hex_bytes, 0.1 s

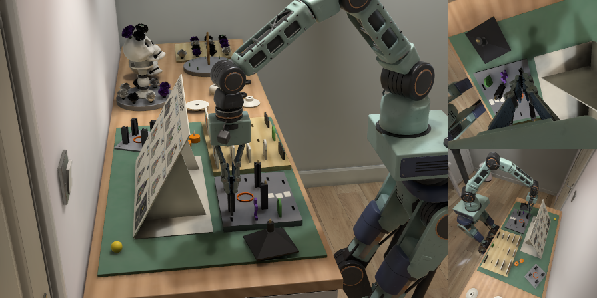R -12 790 1441, -1 100 1, -99 -1 -10, 5. Base. Camera 918, -2 43 90, 100 4 0

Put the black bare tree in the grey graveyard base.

800800800800800800FFE800800800
